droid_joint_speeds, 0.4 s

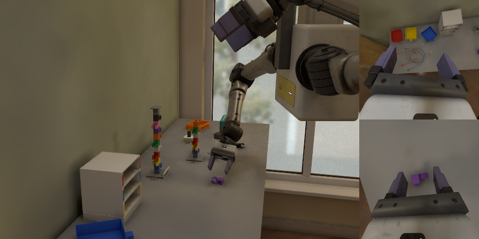R joints 41 69 -105 125 -11 -17 -133, 277 -221 65, 35 62 -70, 90 -42 9, 60. L joints 69 107 -26 138 -76 68 11, 325 388 607, 76 -16 -63, -40 -88 -26, 94. Torso joints 436. Base. Camera 419 1217 643, 1 -97 -25, -100 -1 0

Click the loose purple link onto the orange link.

[-0.24, -0.12, 0.17, -0.23, -0.21, 0.09, 0.13, 0.45, 0.00, 0.00, 0.00, 0.00, 0.00, 0.00, 0.00, 0.00, 0.000, 0.000, 0.000, 0.000]
